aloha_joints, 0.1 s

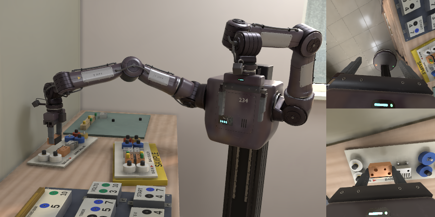R joints -54 135 2 43 -61 60 153, 488 -655 79, -1 1 -100, -93 -36 1, 60. L joints 157 6 -142 76 -84 71 130, 495 137 318, 0 0 -100, 0 -100 0, 110. Torso joints 613. Base. Camera 1520 465 560, -84 -49 -22, -51 86 5
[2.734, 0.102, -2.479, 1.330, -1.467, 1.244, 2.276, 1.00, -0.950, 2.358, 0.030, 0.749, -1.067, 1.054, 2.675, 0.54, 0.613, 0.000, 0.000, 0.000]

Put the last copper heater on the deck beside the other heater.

[2.736, 0.106, -2.476, 1.335, -1.467, 1.241, 2.278, 1.00, -0.958, 2.334, 0.067, 0.771, -1.052, 1.004, 2.690, 0.45, 0.613, 0.000, 0.000, 0.000]
